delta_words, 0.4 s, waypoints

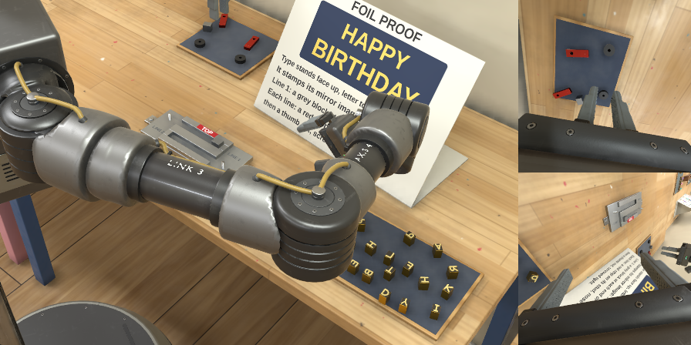R 117 894 929, -41 69 59, -56 -70 44, 110. L -83 932 1433, 0 100 0, -63 0 -78, 23. Base. Camera 1055, 0 71 70, 100 -1 0

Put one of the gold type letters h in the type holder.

R right 36 down 5 near 25 tipnear 19 ccw 1 tipright 12 L up 1 near 1 tipaway 0 B500500500
